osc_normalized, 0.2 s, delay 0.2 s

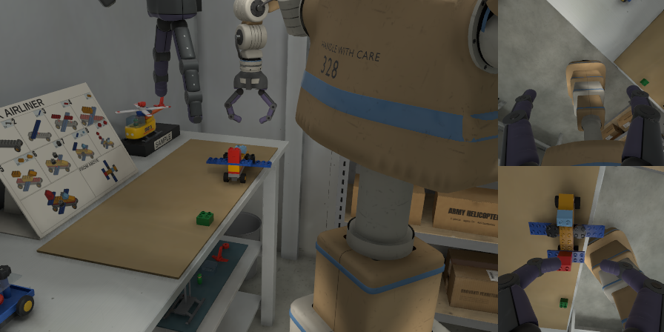R 34 -525 969, 0 0 -100, -83 56 0, 50, tips 0 -34 130, 0 32 131. L 406 46 1196, 0 0 -100, 0 -100 0, 126, tips 0 75 146, 0 -74 147. Base. Camera 564 601 1326, -39 -84 -36, -91 42 0

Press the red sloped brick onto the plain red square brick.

[0.000, 0.000, 0.000, 0.000, 0.000, 0.000, 0.25, 0.000, 0.000, 0.000, 0.000, -0.011, 0.000, 0.000, 0.000, 0.000, 0.000, 0.000, 0.000, -1.00, 0.000, 0.000, 0.000, 0.000, 0.000, 0.000, 0.000, 0.000, 0.000]
